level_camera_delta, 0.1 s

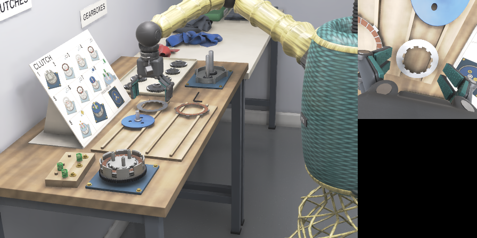R -120 744 1952, 0 100 0, -96 0 29, 112. Base. Camera 793, -1 39 92, 100 3 0

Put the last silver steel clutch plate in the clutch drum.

R501521501500500500500 B500500500
